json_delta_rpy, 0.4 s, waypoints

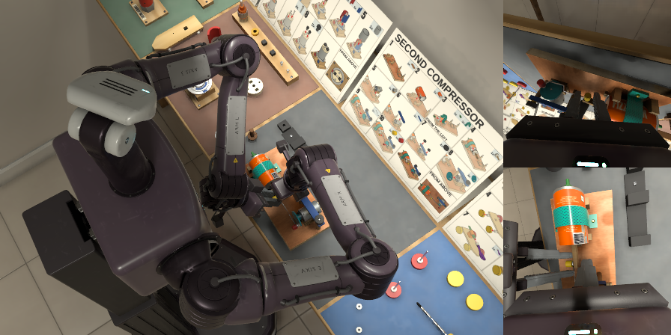R 368 16 59, -8 20 -98, 100 2 -8, 0. L 326 20 53, 66 -18 -73, -3 97 -25, 23. Base. Camera 99 -461 1516, 14 37 -92, 87 -49 -7

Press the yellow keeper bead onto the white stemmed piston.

{"right": {"position": {"x": 0.2, "y": 0.3, "z": 0.3}}, "left": {"position": {"x": -2.1, "y": 0.4, "z": -2.0}}, "base": {"forward": -0.1, "left": 0.0, "turn_left": 0.0}}
